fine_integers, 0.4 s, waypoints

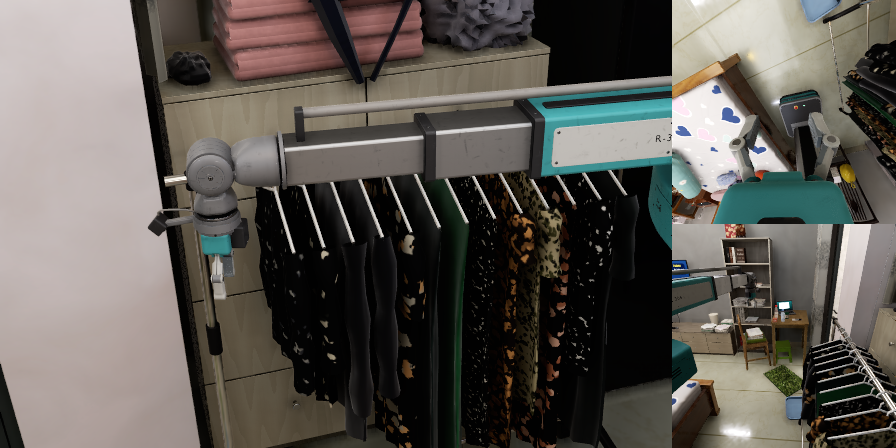R 845 23 1241, 0 0 -100, -19 -98 0, 54. Camera 756 1137 1928, -7 -88 -47, -99 10 -4
84474,2260,124060,-31237,3060,-23,5381

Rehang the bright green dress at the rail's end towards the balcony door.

73893,-7844,124037,-30603,6967,62,5381
